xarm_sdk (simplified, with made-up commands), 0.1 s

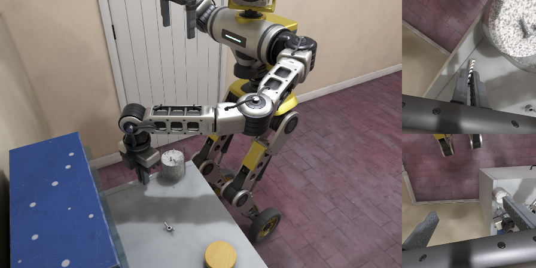R 341 17 378, 0 0 -100, 0 100 0, 110. L 568 149 34, 0 0 -100, -24 97 0, 7. Camera 786 701 654, -48 -62 -63, -79 61 0
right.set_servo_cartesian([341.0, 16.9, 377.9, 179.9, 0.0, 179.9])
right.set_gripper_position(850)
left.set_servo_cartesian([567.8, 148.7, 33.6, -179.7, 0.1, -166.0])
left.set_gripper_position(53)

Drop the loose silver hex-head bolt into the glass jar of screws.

right.set_servo_cartesian([340.8, 16.9, 377.9, 179.9, 0.0, 180.0])
left.set_servo_cartesian([567.0, 149.4, 76.6, -179.7, 0.1, -162.0])
left.set_gripper_position(0)
